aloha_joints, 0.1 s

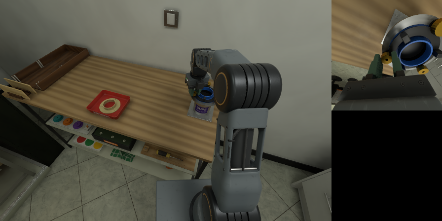R joints 0 27 89 0 62 167, 557 1 159, 2 -1 -100, 23 -97 1, 25. Torso joints 477. Base. Head -2 50. Camera 17 164 661, 64 -2 -77, -4 -100 0
[-0.004, 0.475, 1.555, -0.008, 1.089, 2.913, 0.27, 0.477, 0.000, 0.000, 0.000, -0.035, 0.873]

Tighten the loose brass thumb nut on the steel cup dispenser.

[-0.004, 0.475, 1.555, -0.008, 1.089, 2.911, 0.16, 0.477, 0.000, 0.000, 0.000, -0.032, 0.873]
